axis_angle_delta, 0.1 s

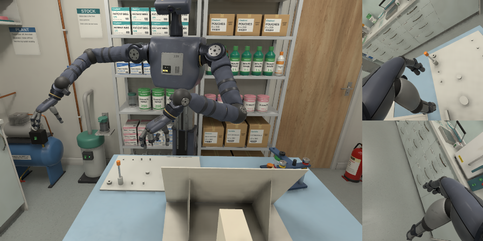R 475 -541 185, 0 0 -100, 91 -42 0, 96, tips 15 -12 123, 21 106 124, 4 106 125, -13 107 122, -28 104 102. L 504 81 199, -2 0 -100, -51 86 1, 75, tips 15 -2 124, 24 -91 125, 6 -92 125, -10 -41 66, -21 -39 60. Base. Camera 1217 436 615, -88 -30 -37, -33 94 1

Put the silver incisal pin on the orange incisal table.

right position: 0.0 0.0 0.0; rotation: 0.99 -0.05 0.16 0.1; thumb: 0.0 0.0 0.0
left position: 2.4 -4.9 -0.6; rotation: -0.08 -0.43 0.90 1.1; gripper: 7.5; index: 0.0 -0.1 0.0; middle: 0.0 -0.1 0.0; ring: 0.0 0.0 0.0; little: 0.1 0.0 -0.1
base: 0.0 0.0 0.0
